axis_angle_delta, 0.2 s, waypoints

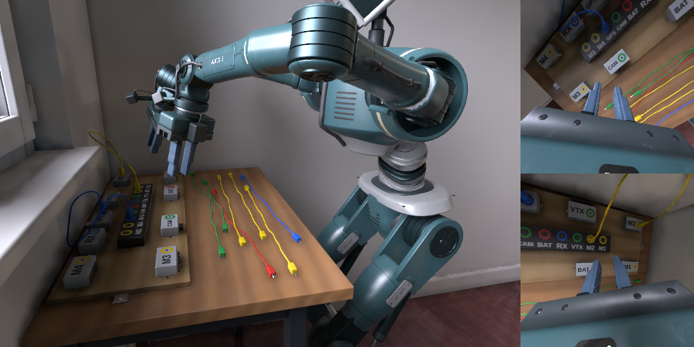R 590 -185 931, 33 -34 -88, 27 -86 44, 23. L 520 84 935, 24 -8 -97, -79 -59 -15, 23. Base. Camera 511 822 1155, -22 -93 -30, -97 23 0

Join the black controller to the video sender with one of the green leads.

right position: 0.0 0.0 0.0
left position: 0.0 0.0 0.0
base: -0.8 0.8 -1.7
